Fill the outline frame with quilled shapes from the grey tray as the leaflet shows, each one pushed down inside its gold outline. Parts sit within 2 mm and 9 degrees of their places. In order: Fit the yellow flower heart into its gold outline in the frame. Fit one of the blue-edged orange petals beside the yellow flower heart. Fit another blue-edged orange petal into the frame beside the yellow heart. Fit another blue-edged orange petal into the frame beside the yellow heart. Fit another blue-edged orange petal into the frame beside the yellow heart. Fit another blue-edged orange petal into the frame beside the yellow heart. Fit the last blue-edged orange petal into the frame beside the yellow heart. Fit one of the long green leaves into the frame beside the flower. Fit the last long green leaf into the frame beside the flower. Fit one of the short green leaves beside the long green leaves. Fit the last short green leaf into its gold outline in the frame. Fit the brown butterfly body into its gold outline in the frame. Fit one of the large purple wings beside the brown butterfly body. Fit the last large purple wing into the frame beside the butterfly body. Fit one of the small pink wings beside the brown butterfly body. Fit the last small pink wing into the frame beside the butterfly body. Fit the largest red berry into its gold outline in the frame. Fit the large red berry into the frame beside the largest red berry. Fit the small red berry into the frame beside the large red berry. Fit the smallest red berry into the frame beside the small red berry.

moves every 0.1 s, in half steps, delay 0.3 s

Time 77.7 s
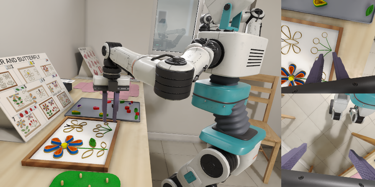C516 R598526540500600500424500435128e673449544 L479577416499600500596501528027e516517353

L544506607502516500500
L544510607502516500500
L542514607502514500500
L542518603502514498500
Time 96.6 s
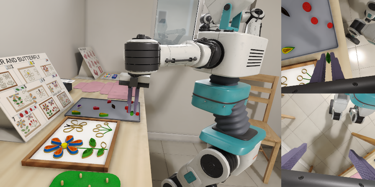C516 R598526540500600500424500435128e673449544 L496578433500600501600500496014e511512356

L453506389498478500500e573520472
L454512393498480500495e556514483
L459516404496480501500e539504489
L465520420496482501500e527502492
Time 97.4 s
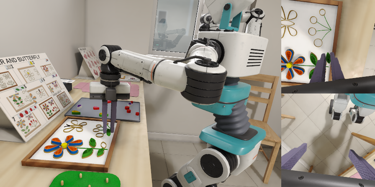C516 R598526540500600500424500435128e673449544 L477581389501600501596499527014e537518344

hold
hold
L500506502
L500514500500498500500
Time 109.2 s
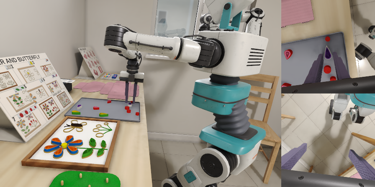C516 R598526540500600500424500435128e673449544 L494586491500600500600500495030e479500420

L500520498500500500490
L500516498
hold
hold
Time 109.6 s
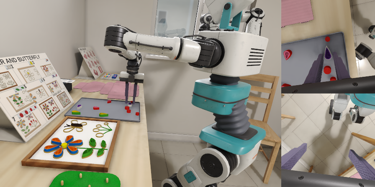C516 R598526540500600500424500435128e673449544 L494588491500600500600500495030e479501420

hold
hold
L498486500
L496470497
L485464478500504500500
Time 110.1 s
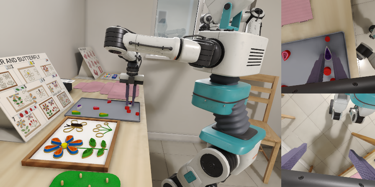C516 R598526540500600500424500435128e673449544 L494589491500600500600500495022e479501420

L469468452500508500500
L452472426500512500500
L439476407500518500500
L432482400500520500500
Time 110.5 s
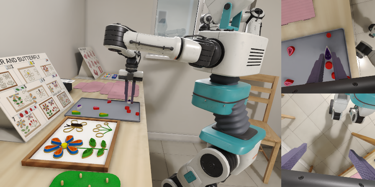C516 R598526540500600500424500435128e673449544 L490582486500600500600500492022e479499413

L432488396498518500500
L432492396498518500500
L432494398498520500500
L432498398498520500500
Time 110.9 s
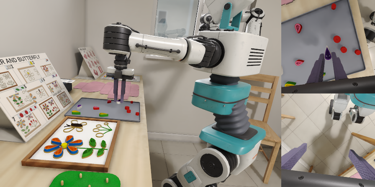C516 R598526540500600500424500435128e673449544 L476578464500600501598500478022e484501389

L432502396498520500500
L432504396498520500500
L432506398498520500500e531516460
L434510398498520500500e526516470
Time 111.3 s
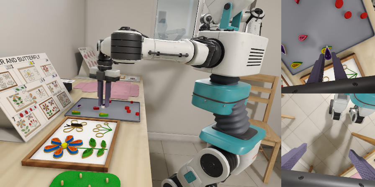C516 R598526540500600500424500435128e673449544 L460577441500600501593500464022e493505373

L434512400498518502495e521512479
L440514411498518502500e515506488
L450518426500516502500e507506493
L465518448500512500500
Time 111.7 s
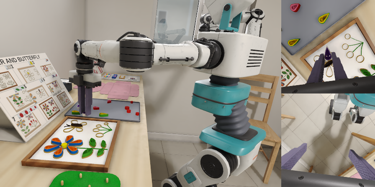C516 R598526540500600500424500435128e673450544 L446579418501600500587500451022e499508366

L478516469498508500500
L488510485498506502500
hold
hold
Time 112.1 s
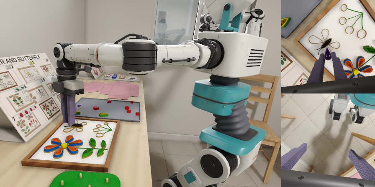C516 R598526540500600500424500435128e673449544 L437583406501600500582499442022e500509365

hold
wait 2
L502506500500496500500
L502514498500494500500
L502518498
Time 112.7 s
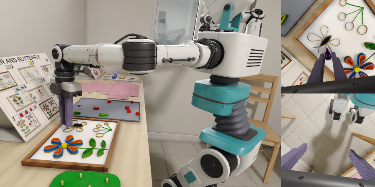C516 R598526540500600500424500435128e673449544 L437583405500600500581500441022e500509365

L500516500500498500500
L498512500
L500512500
L500508500
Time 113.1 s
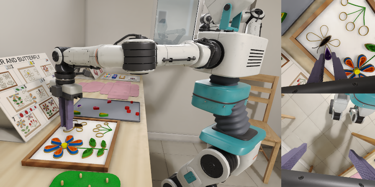C516 R598526540500600500424500435128e673449544 L437586405500600500583500444022e500509365

hold
hold
L500504500500500500510
L500504500500500500508
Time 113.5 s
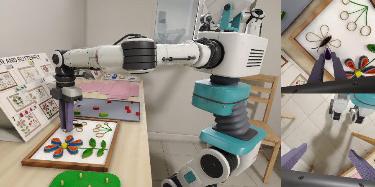C516 R598526540500600500424500435128e673449544 L437587405500600500583500444022e500509365

hold
hold
hold
hold
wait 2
